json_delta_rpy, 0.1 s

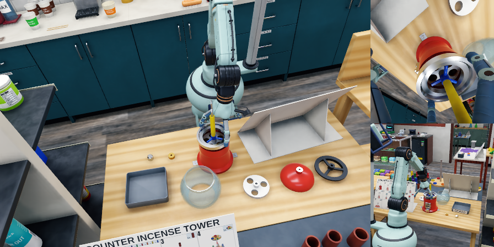R 375 -91 161, 7 -15 -99, 49 -86 16, 142, tips 0 -112 127, 71 39 145, -72 39 144. Base. Camera 1082 -255 939, -71 3 -70, 16 98 -12

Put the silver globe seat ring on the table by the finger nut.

{"arm": {"position": {"x": 0.1, "y": 0.0, "z": 22.7}}}
